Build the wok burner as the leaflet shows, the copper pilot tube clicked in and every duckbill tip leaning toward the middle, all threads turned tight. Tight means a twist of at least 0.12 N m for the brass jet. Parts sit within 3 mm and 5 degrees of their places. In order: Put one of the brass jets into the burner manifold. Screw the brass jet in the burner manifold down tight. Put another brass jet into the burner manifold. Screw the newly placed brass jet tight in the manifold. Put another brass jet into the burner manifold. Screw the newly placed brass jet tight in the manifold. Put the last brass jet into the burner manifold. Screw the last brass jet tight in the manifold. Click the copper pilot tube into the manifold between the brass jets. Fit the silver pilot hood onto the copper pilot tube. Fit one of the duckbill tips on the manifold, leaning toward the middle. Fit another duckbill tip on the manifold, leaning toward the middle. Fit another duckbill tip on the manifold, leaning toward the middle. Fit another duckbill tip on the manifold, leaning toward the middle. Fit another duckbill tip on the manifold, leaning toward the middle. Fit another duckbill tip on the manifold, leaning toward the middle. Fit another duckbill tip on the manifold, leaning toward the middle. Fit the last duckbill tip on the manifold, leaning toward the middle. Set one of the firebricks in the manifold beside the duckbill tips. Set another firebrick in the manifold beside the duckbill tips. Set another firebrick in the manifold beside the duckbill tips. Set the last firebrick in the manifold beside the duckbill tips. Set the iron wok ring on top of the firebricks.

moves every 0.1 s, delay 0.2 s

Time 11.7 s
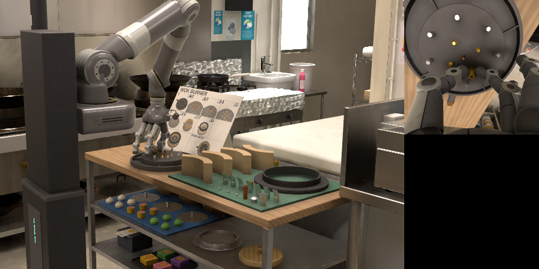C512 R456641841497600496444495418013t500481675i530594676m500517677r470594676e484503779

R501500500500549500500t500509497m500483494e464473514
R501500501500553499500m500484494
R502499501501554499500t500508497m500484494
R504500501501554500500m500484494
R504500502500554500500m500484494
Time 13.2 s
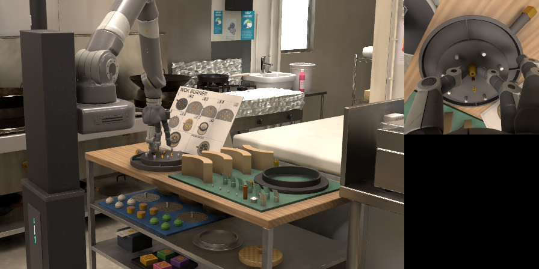C512 R455641842501600505533495594015t500481675i530594676m500519678r470594676e445485792

R498500502500556499500
R498499503500556499500
R499499504501556499500
R500500505501556499500
R503500505500556499500
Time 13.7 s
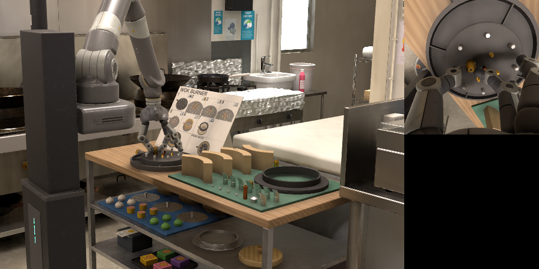C512 R455641840505600499599495514011t500480675i530594676m500514677r470594676e428486798

R504499506500557499500
R506499506501557499500t500510497m500490496
R507499505501556499500
R509500504500556499500m500489495
R510500502500557499500
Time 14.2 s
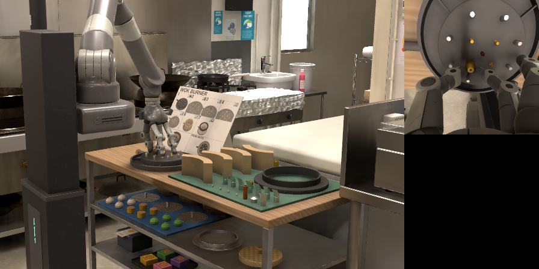C512 R453641840502600495559495419011t500479676i530594676m500514677r470594676e414491802

R511499500500557498500
R512500499499556498500
R512500497499549499500t500505499m500494498
R511500495499538499500t500499500m500499500
R508499495500515499500t500498500m500499500
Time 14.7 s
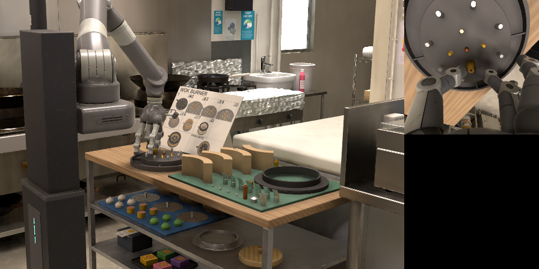C512 R453641843497600496457495410012t500480676i530594676m500515677r470594676e403498806

R503498498501489499500t500497500m500499499
R500496500501467499500t500496500m500500499
R499496500500452499500i500504498m500502499r500504498
R499497499500445500500t500499500m500502499
R499499499500444500500i500512494r500512494
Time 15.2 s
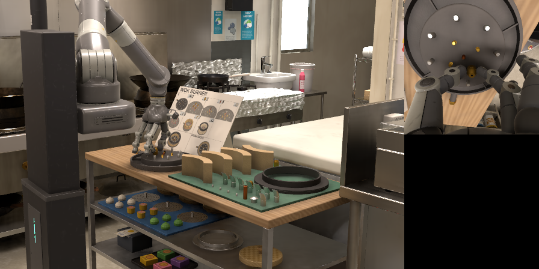C512 R456640841498600497448496415020t500477676i530594676m500519678r470594676e403498806

R500500500501444500500i500514492m500502500r500514492
R500500500500444500500i500513493r500513493
R501500499500444500500t500500499i500510494r500510494
R500500498500444501500i500507496r500507496
R500499498500445501500
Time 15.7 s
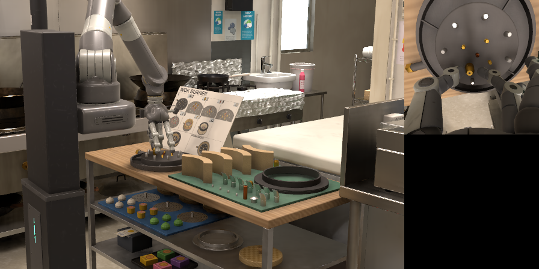C512 R456639842502600497550496414024t500475676i530609668m500522678r470609668e414491802

R501500499500445500500
R500500500500444500500t500501500
R500500499500444500500
R501500499500444501500
R501500499500444501500i500503498r500503498
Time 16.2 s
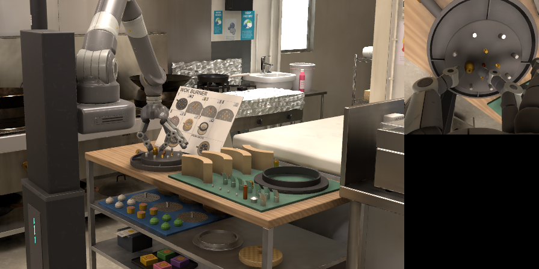C512 R456639841504600500600496504025t500475675i530616664m500522678r470616664e427486797

R500500500500445500500i500506496r500506496
R500499500500445500500i500506495r500506495
R500499500500444501500i500504496r500504496
R501500499500444501500i500504496r500504496
R501500499500445500500i500505496r500503497
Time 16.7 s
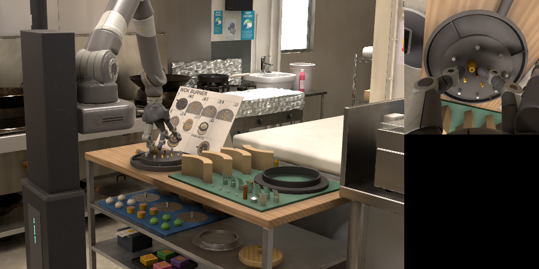C512 R456639841502600503543496590024t500475675i530621660m500522678r470621660e441484792

R500500500500445500500r500503497
R500500500500444500500i500504496
R501501500500444501500r500503497
R501501499499444501500r500503497
R501500499499445500500r500503497
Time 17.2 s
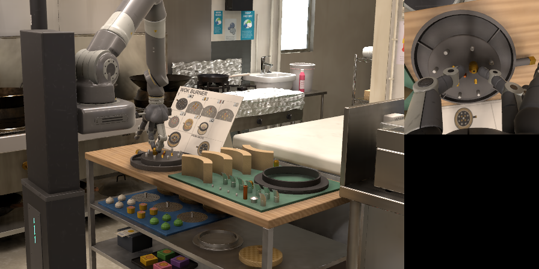C512 R456639841498600503441496580025t500475675i530624658m500523678r470618663e456486787

R501500500500445500500m500499500
R500501500500446500500r500505496
R500500500500447500500t500504500m500501500r500509492
R500500500500447501500m500501500
R500501501500452501500t500504500
